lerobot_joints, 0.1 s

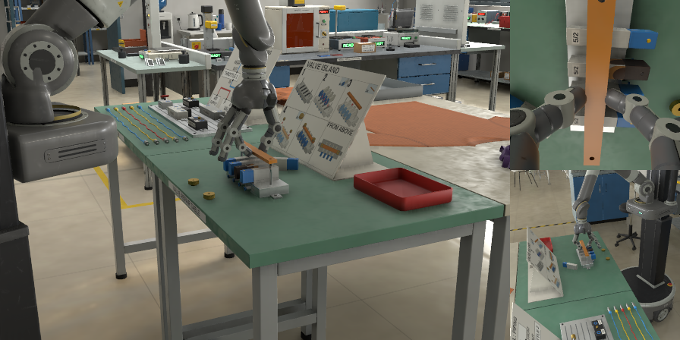R joints 20 46 35 98 -49 54 -143, 630 61 897, 1 0 -100, -94 34 -1, 17, tips 0 -21 176, 30 100 174, 0 20 178, -30 101 173. Torso joints 788. Camera -409 -1048 1289, 65 70 -29, 73 -69 -1
{"j1.pos": 20.1, "j2.pos": 46.1, "j3.pos": 35.2, "j4.pos": 98.2, "j5.pos": -49.1, "j6.pos": 54.3, "j7.pos": -143.5, "grip.pos": 11, "thumb_x.pos": 0.0, "thumb_y.pos": -20.9, "thumb_z.pos": 175.7, "index_x.pos": 30.3, "index_y.pos": 100.4, "index_z.pos": 173.8, "middle_x.pos": 0.0, "middle_y.pos": 19.9, "middle_z.pos": 178.1, "ring_x.pos": -30.3, "ring_y.pos": 100.6, "ring_z.pos": 173.4, "t1.pos": 787.6}

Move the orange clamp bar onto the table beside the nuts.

{"j1.pos": 20.8, "j2.pos": 43.7, "j3.pos": 36.4, "j4.pos": 98.9, "j5.pos": -48.1, "j6.pos": 56.2, "j7.pos": -144.7, "grip.pos": 1, "thumb_x.pos": 0.0, "thumb_y.pos": -12.9, "thumb_z.pos": 172.7, "index_x.pos": 30.3, "index_y.pos": 96.4, "index_z.pos": 175.8, "middle_x.pos": 0.0, "middle_y.pos": 6.9, "middle_z.pos": 173.1, "ring_x.pos": -30.3, "ring_y.pos": 96.5, "ring_z.pos": 175.4, "t1.pos": 787.6}
